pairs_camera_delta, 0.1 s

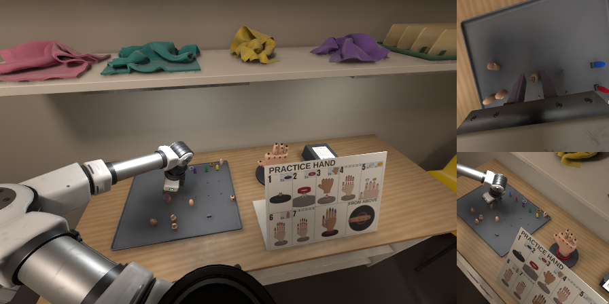R -248 167 661, -42 72 55, -17 -66 73, 30. Base. Camera 629, 0 -74 -67

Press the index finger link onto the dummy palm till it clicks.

position x=+0 y=+13 z=+11 rotation rx=+0.1 ry=+0.0 rz=+0.0 | base forward=+0 left=+0 turn_left=+0.0
